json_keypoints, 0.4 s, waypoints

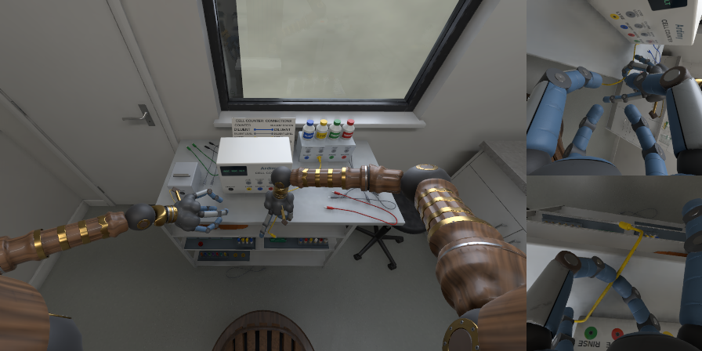R 598 -65 866, 1 0 -100, 61 80 1, 0, tips 0 -9 163, 121 0 175, 0 9 163, -123 0 174. L 546 182 1002, 43 -68 -59, 79 -4 62, 57, tips 0 38 179, 38 0 179, 0 -38 179, -38 0 179. Base. Head 0 50. Camera 114 3 1741, 64 0 -77, 0 -100 0
{"right": {"points": [597.5, -65.1, 986.2, 592.3, -72.8, 866.1, 604.5, -56.9, 866.2], "thumb": [0.0, -9.5, 162.7], "index": [120.9, 0.1, 175.3], "middle": [-0.2, 9.1, 162.7], "ring": [-122.7, 0.3, 174.0]}, "left": {"points": [494.8, 264.2, 1072.7, 576.5, 180.5, 1025.8, 516.3, 183.5, 978.4], "thumb": [0.0, 37.9, 178.7], "index": [37.6, 0.2, 179.2], "middle": [0.5, -38.4, 179.3], "ring": [-37.6, -0.4, 179.2]}, "base": [0.0, 0.0, 0.000], "head": [0.001, 0.874]}

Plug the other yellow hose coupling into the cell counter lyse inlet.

{"right": {"points": [590.2, -96.3, 1033.7, 585.7, -104.8, 913.7, 595.7, -87.5, 913.7], "thumb": [0.0, 0.2, 155.5], "index": [116.1, 0.1, 177.0], "middle": [-0.2, -5.9, 151.2], "ring": [-117.4, 0.3, 176.7]}, "left": {"points": [494.9, 264.0, 1072.4, 576.6, 180.3, 1025.5, 516.4, 183.3, 978.1], "thumb": [0.0, 38.6, 178.8], "index": [37.4, 0.2, 179.2], "middle": [1.0, -39.1, 179.4], "ring": [-37.4, -0.4, 179.2]}}
